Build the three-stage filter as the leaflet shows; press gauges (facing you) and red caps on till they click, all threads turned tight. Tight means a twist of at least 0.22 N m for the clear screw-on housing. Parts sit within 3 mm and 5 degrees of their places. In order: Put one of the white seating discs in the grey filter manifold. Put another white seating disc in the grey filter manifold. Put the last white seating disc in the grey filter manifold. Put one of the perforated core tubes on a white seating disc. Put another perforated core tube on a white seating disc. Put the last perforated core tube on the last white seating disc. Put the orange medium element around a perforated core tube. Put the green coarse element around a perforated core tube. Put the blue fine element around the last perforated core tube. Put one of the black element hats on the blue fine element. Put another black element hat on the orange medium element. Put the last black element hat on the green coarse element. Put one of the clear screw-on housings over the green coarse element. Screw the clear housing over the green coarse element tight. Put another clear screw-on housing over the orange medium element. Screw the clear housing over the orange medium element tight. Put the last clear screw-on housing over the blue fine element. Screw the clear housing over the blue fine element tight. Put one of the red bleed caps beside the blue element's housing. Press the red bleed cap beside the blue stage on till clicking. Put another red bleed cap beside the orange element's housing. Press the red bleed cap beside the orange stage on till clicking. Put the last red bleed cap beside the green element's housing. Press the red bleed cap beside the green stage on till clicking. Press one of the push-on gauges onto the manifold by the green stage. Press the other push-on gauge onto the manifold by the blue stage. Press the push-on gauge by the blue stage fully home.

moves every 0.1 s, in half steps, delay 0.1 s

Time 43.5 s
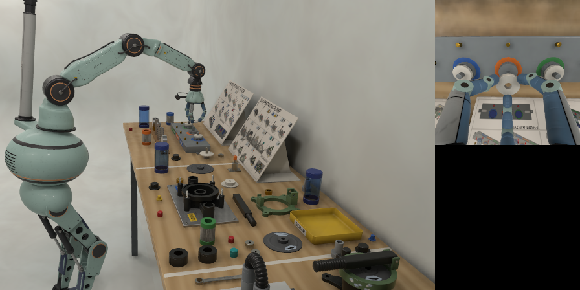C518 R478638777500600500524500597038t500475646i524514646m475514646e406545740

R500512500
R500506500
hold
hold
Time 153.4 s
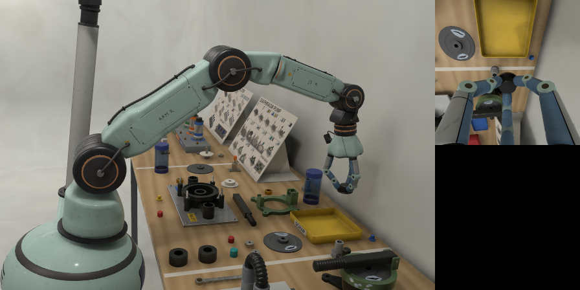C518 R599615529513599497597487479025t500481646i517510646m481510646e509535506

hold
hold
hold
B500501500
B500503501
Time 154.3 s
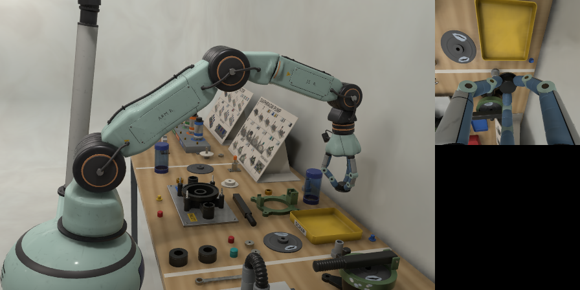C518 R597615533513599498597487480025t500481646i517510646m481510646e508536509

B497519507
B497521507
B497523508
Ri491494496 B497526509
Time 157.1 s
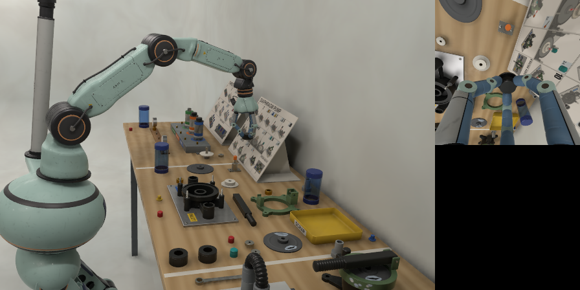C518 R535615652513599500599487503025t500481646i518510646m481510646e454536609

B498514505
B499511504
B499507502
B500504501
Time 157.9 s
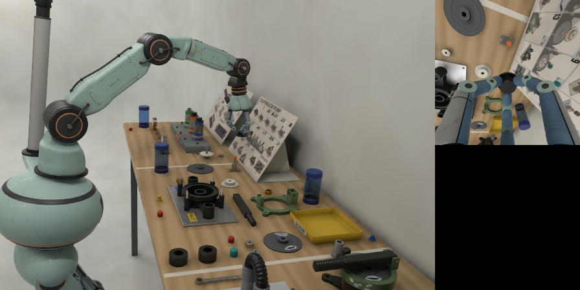C518 R531615658513599501599487504025t500481646i518510646m481510646e450536614

B505513504
B507516505
B508519507
B509521508
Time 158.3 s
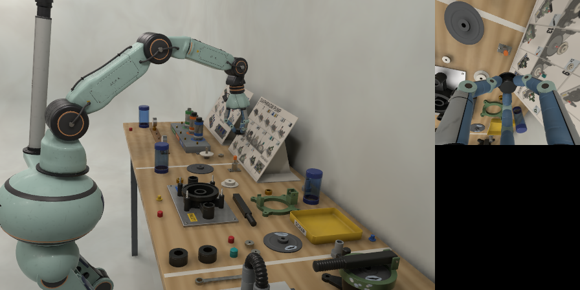C518 R529615667513599501599487505025t500481646i518510646m481510646e449536620

B510524508
B511526509
B512529510
B513531511
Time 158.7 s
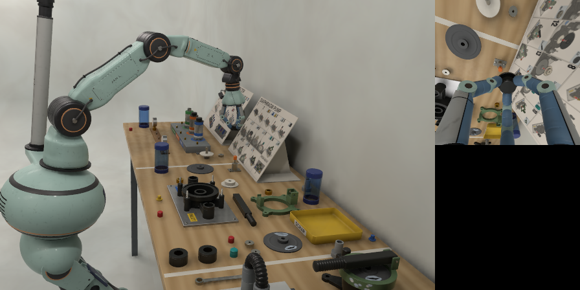C518 R525615682513599501599487508025t500481646i518510646m481510646e446536633

B515533511
B515535512
B515536512
B516537513
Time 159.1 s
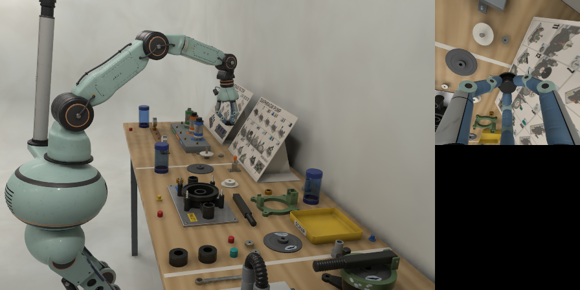C518 R518615705513599502598487512025t500481646i518510646m481510646e441536655

B516538513
B516539514
B517539514
B517539514
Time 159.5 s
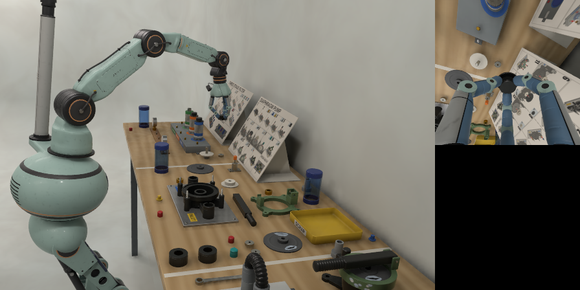C518 R510615729513599502598487516025t500481646i518510646m481510646e435536675

B517539513
B516539513
B516538513
B516537513
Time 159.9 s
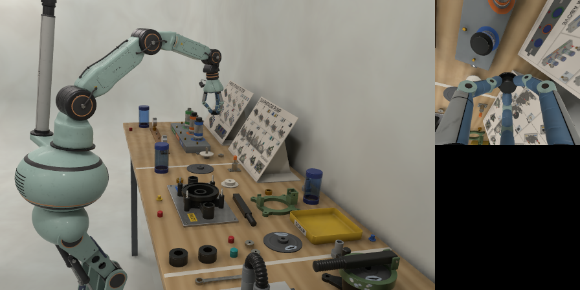C518 R503615749513599503597487520025t500481646i518510646m481510646e430536690

B515535513
B514534512
B514532511
B513530510
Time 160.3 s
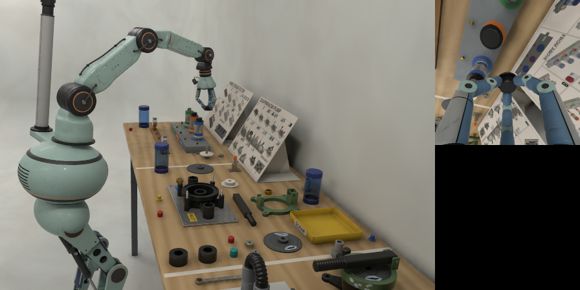C518 R494615770513599503596487523025t500481646i518510646m481510646e424536709

B512528510
B511526509
B510523508
B509520507
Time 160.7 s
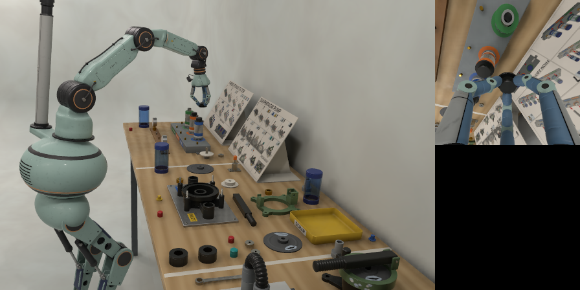C518 R486615787512599503596487526025t500481646i518510646m481510646e417536726

B507517506
B506514505
B505511504
B504508503
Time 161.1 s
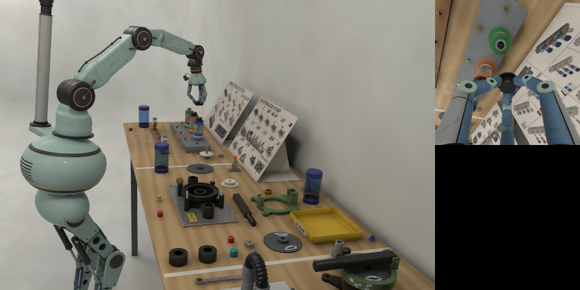C518 R482615796512599504595487528025t500481646i518510646m481510646e413536733

B502505501
hold
hold
hold
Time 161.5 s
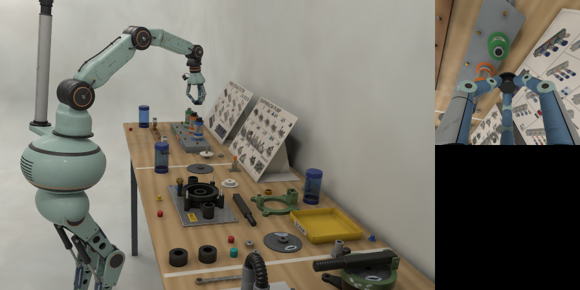C518 R481615797512599504595487528025t500481646i518510646m481510646e413536735

hold
hold
hold
hold
R482488511
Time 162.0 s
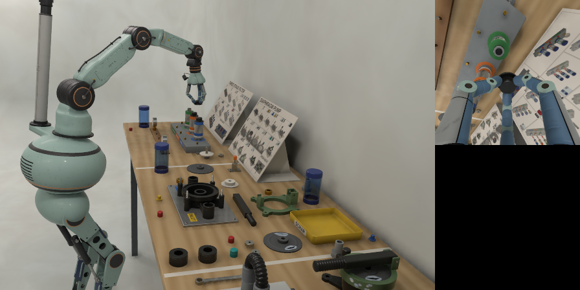C518 R481615797512599504595487528025t500481646i518510646m481510646e413536735

R461482523i490496496m510494495
R449492529
R450512528500502500500
R470526518
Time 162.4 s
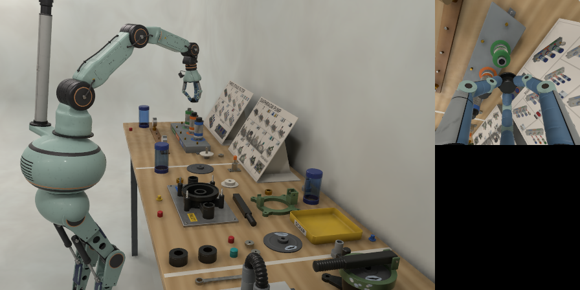C518 R473613802513599504595487528025t500481646i517511646m481510646e408533736

R490530507
R499526502
R500520500
R500510500
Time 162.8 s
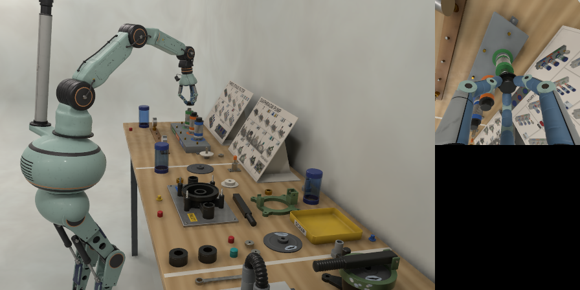C518 R470619804512599504595487527025t500481646i517511646m481510646e408534737

R500504500
R500502500
hold
Ri491494496m511495495
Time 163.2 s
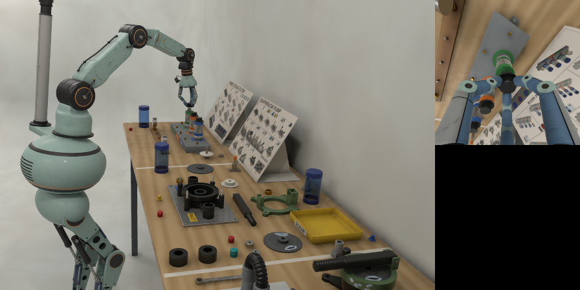C518 R470620804512599504595487527025t500481646i517511646m481510646e408534738

hold
hold
hold
hold
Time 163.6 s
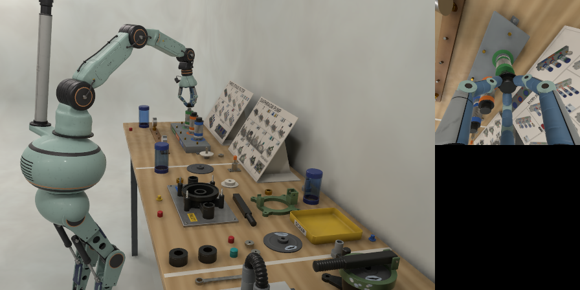C518 R470620804512599504595487527025t500481646i518510646m481510645e408534738

R501500498
hold
hold
hold
R497510500
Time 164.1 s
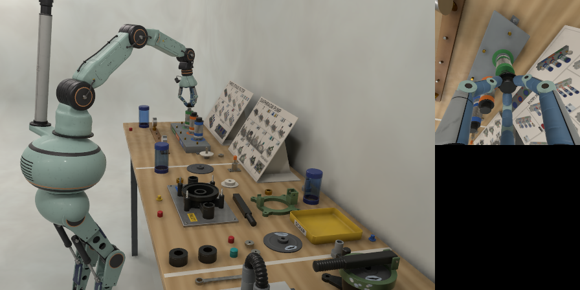C518 R470620803512599504595487527025t500481646i518510646m481510645e408534737

R496520502497500500500
R496524502
R499524502
R500528500
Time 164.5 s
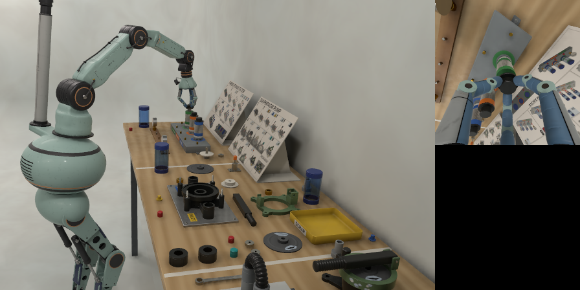C518 R469623804512599503595487527024t500482645i518510646m482511645e408535738

R501532498i490494495m509495496
R503532500
hold
hold
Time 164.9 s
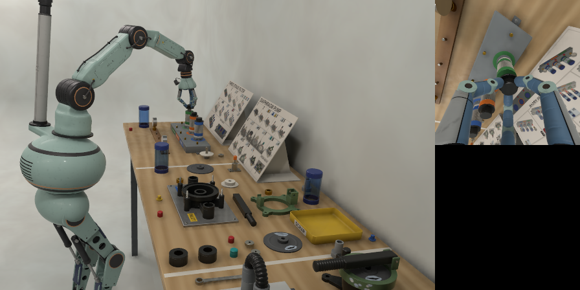C518 R469623804512599504595487527024t500484643i517512645m481513645e409535738

hold
hold
hold
R503530500
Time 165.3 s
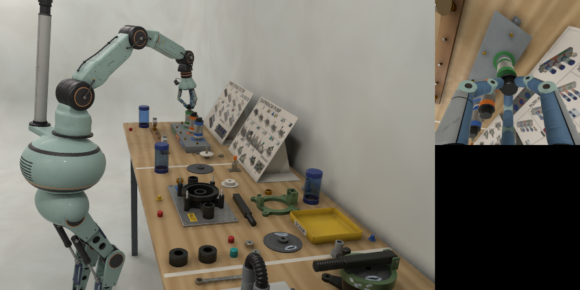C518 R469623804512599504595487527024t500484643i517512645m481513645e409535738

hold
hold
R502514501
R502500501
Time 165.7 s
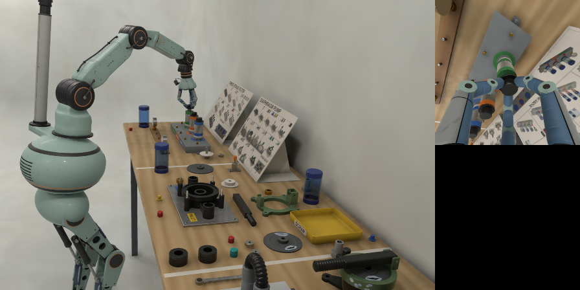C518 R469623803512599503595488527024t500484643i517512645m481513646e409535738

R503492500
R503488500
R500488500t500508497i491495497m509495497
hold
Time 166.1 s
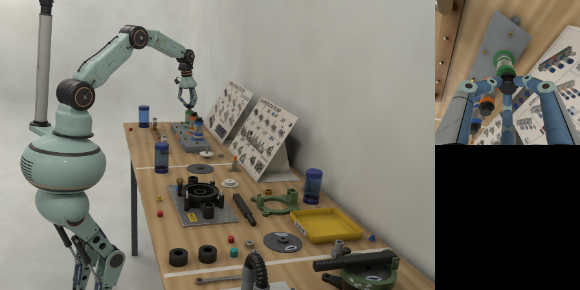C518 R470621803512599503595488527025t500482645i517511645m481511645e408535738

R500498500
hold
hold
hold
R494506505497500500500i492493496
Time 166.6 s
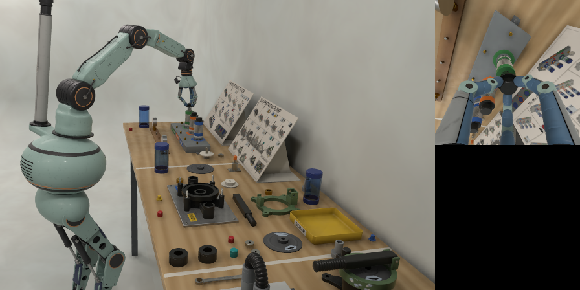C518 R470621803512599503595488527025t500482645i517511646m480511646e408535738

R489510509496500502500
R492518507
R499524502
R501520498
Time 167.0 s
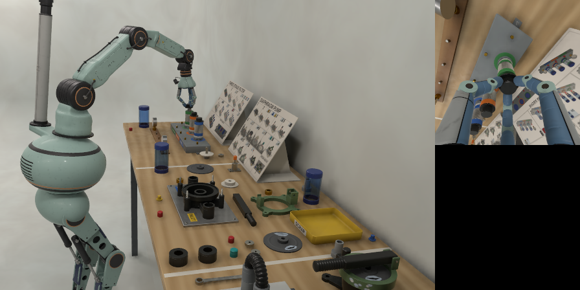C518 R468623805511599501595489528024t500482645i518511646m481511646e408536740

R501524498
hold
R502524501t500505498i490494495m508494497
hold
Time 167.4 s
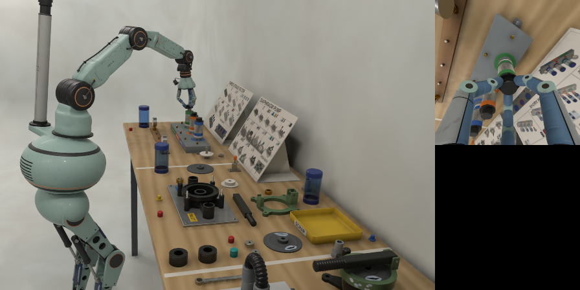C518 R468623805512599501595488527024t500483645i518511646m482512645e408537740

R503524500
hold
hold
R503508500
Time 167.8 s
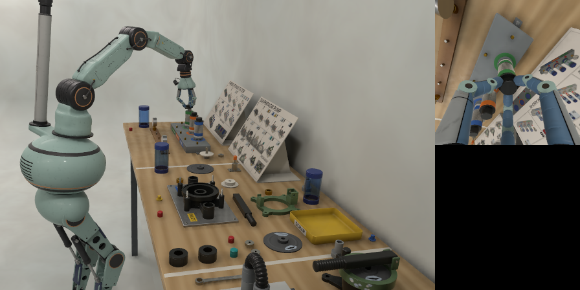C518 R468623805512599501595488528024t500482645i518511646m482512644e408537740

R503496500
R502486501
R500482500
R500486500t500507497m510495496
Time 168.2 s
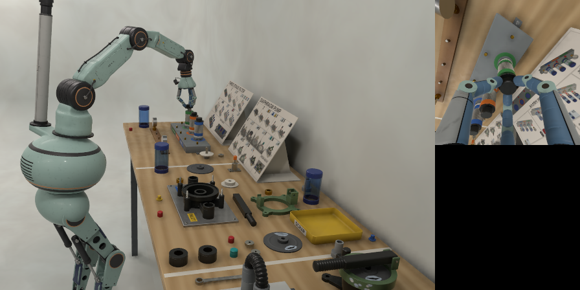C518 R468621805511599501596489528025t500481646i518510646m481511645e408536739

R501494498
hold
R500500500
hold
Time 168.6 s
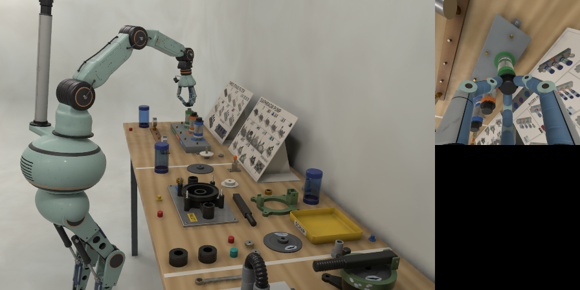C518 R468620805511599501596489527025t500482645i518510646m481511645e408535739

hold
Ri492495496
hold
R500502500
R500510500
R501520498
R501524498i492495497m510494495
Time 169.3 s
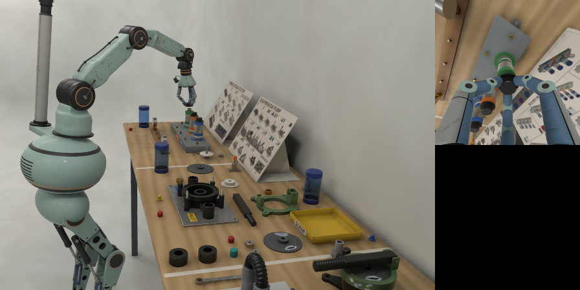C518 R468621805511599501596489527025t500482645i518510646m481511645e408536739

R502522501
R500520500
R500524500
hold
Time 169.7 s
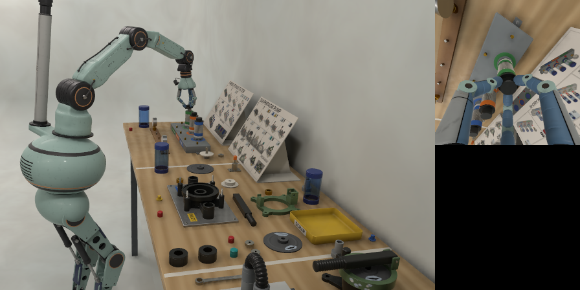C518 R468623804512599501595488527024t500482645i519510646m483511643e408537740

R502522501i488494494m507495499
hold
hold
hold
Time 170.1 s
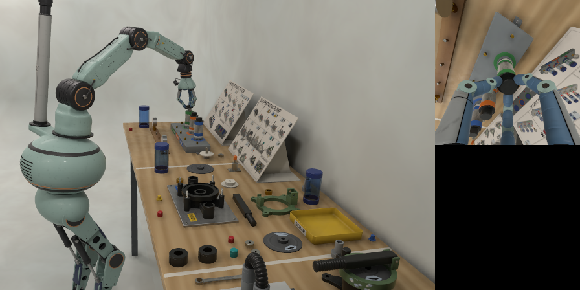C518 R468624804512599501595488527024t500481645i519510647m484510642e409537740

R499506502
R499492502
R502484501
R502482501i490495496m509495497
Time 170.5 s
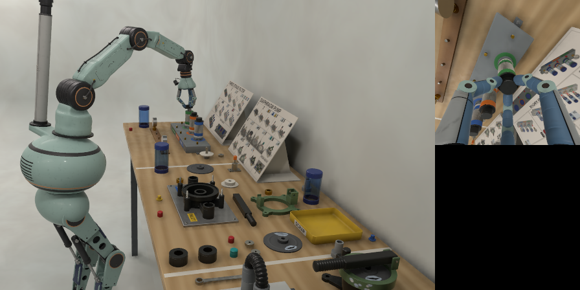C518 R468623805511599500596489528025t500481646i518510646m482510645e408536740

R500486500
R500494500i491494496m511495495
hold
R500500500
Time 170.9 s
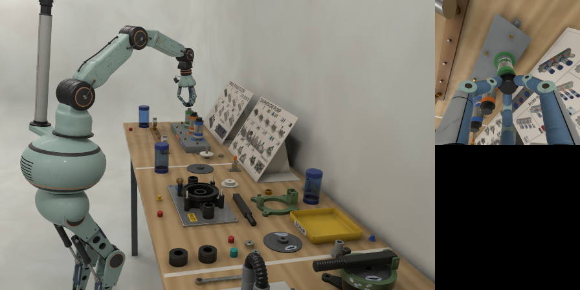C518 R468620805511599501596489527025t500481646i518510646m482510645e408536739

hold
hold
R498510499
R498520496
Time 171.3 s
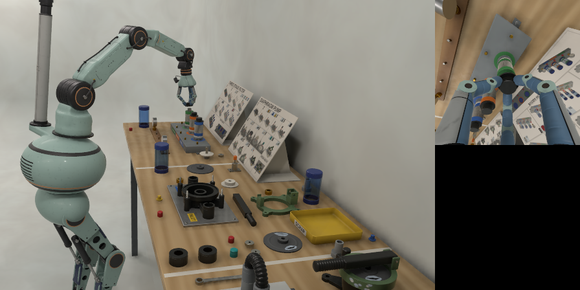C518 R468621805511599501596489527025t500481646i519510646m482510645e408536739

R500524497
R500522500
R500520500
R500522500
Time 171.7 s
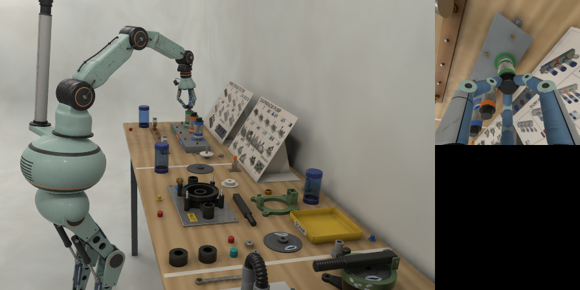C518 R468624804512599501595488527024t500481646i519510646m484510643e408536740

R500522500
Ri489495495m506496499
hold
hold
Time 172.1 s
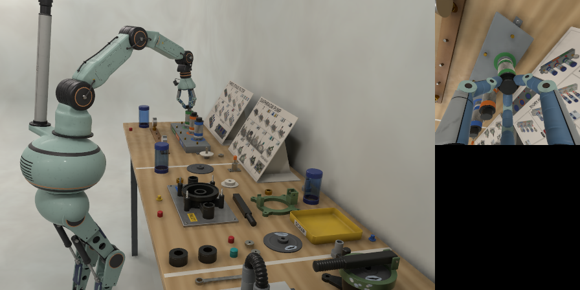C518 R468624804512599501595488527024t500481646i519510645m484510642e408536740

hold
R500506500
R500492500
R502484501
R500482500i490494496m509495496
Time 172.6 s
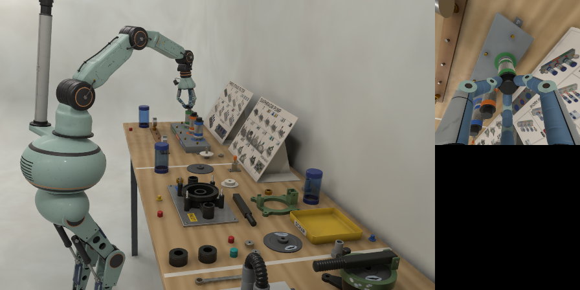C518 R468622804511599501595489527025t500481646i518510645m482510645e408536739

R500488500
R500494500
hold
hold
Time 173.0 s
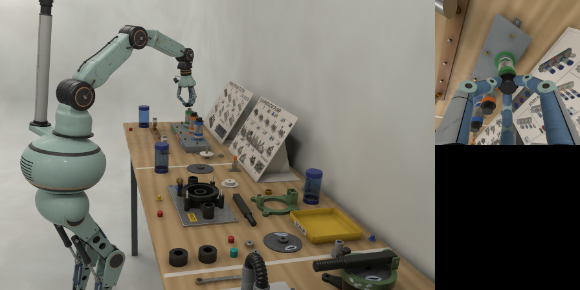C518 R468620804511599501596489527025t500481646i518510646m482510644e408535739

R500500500m511495496
hold
hold
R503510500
R503520500499500502500
